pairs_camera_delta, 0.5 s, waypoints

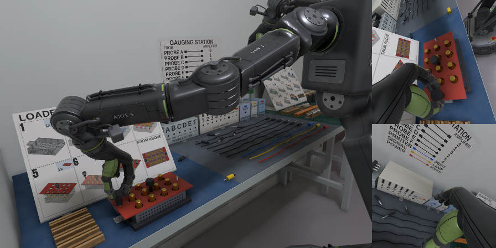R 309 -295 1029, 6 96 29, -39 -24 89, 96, tips 15 -12 123, 21 106 124, 4 106 125, -13 107 122, -28 104 102. L -168 168 580, -3 99 14, -50 11 -86, 21, tips 16 -27 124, 24 -64 125, 6 -64 125, -10 -40 62, -21 -39 56. Base. Camera 394, -6 -96 -29

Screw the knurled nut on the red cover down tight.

R: position x=+0 y=+0 z=+1 | L: position x=-1 y=+0 z=+0 rotation rx=+2.8 ry=+49.5 rz=+14.8 grip=-15 thumb thumb_x=-1 thumb_y=-20 thumb_z=-6 index index_x=-1 index_y=+10 index_z=-3 middle middle_x=+0 middle_y=+10 middle_z=-4 ring ring_x=+0 ring_y=-1 ring_z=-5 little little_x=+0 little_y=-1 little_z=-4 | base forward=+0 left=+0 turn_left=+0.0
